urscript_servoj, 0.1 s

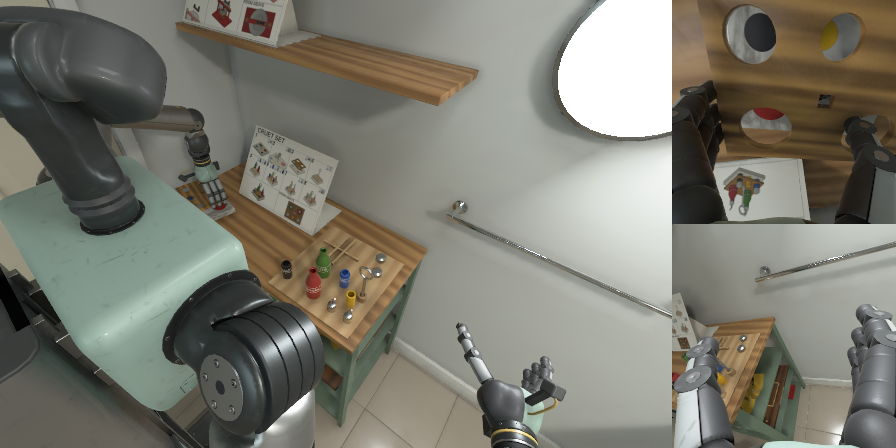R joints -30 25 68 125 -69 13 155, 409 -462 301, 91 35 -21, 30 -92 -25, 126, tips 0 -75 145, 23 74 147, 0 74 147, -23 74 147. L joints 100 73 -126 77 -65 8 -5, 453 602 78, -1 1 -100, 17 99 1, 115, tips 0 67 146, 23 -66 147, 0 -66 147, -23 -66 147. Torso joints 786. Base. Camera 4 -382 851, 58 45 -68, 64 -76 4
servoj([-0.5178, 0.4354, 1.1783, 2.1874, -1.1979, 0.2343, 2.7133]) # right
rq_move(0) # right
set_thumb([0.000, -0.075, 0.145]) # right
set_index([0.023, 0.074, 0.147]) # right
set_middle([0.000, 0.074, 0.147]) # right
set_ring([-0.023, 0.074, 0.147]) # right
servoj([1.7455, 1.2749, -2.2062, 1.3452, -1.1304, 0.1420, -0.0853]) # left
rq_move(22) # left
set_thumb([0.000, 0.067, 0.146]) # left
set_index([0.023, -0.066, 0.147]) # left
set_middle([0.000, -0.066, 0.147]) # left
set_ring([-0.023, -0.066, 0.147]) # left
set_torso([0.786])
set_base([0.000, 0.000, 0.0000])

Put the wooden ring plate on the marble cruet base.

servoj([1.7299, 1.2694, -2.2057, 1.3400, -1.1155, 0.1427, -0.0823]) # left
rq_move(51) # left
set_thumb([0.000, 0.047, 0.149]) # left
set_index([0.023, -0.055, 0.149]) # left
set_middle([0.000, -0.055, 0.149]) # left
set_ring([-0.023, -0.055, 0.149]) # left
set_base([0.000, 0.000, -0.0002])
